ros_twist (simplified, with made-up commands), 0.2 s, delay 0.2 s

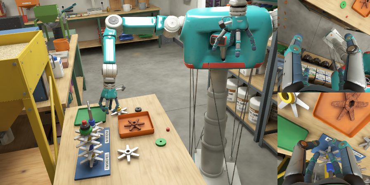R 356 -595 966, 13 -12 -98, 99 6 12, 35, tips 0 -24 123, 24 0 123, 0 24 123, -24 0 123. L 419 -18 1305, 0 0 -100, 0 -100 0, 126, tips 0 73 123, 73 0 123, 0 -73 123, -73 0 123. Base. Camera 1358 -209 1597, -87 -19 -46, -17 98 -8

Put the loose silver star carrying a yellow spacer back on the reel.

right_twist: {linear: {x: -0.226, y: 0.054, z: -0.061}, angular: {x: -0.03, y: 0.00, z: -0.02}}
right_gripper: {position: 0.035}
right_thumb: {thumb_x: 0.000, thumb_y: 0.000, thumb_z: 0.000}
right_index: {index_x: 0.000, index_y: 0.000, index_z: 0.000}
right_middle: {middle_x: 0.000, middle_y: 0.000, middle_z: 0.000}
right_ring: {ring_x: 0.000, ring_y: 0.000, ring_z: 0.000}
left_twist: {linear: {x: -0.002, y: 0.000, z: 0.001}, angular: {x: 0.00, y: 0.00, z: 0.00}}
left_gripper: {position: 0.126}
left_thumb: {thumb_x: 0.000, thumb_y: 0.000, thumb_z: 0.000}
left_index: {index_x: 0.000, index_y: 0.000, index_z: 0.000}
left_middle: {middle_x: 0.000, middle_y: 0.000, middle_z: 0.000}
left_ring: {ring_x: 0.000, ring_y: 0.000, ring_z: 0.000}
cmd_vel: {linear: {x: 0.000, y: 0.000}, angular: {z: 0.00}}
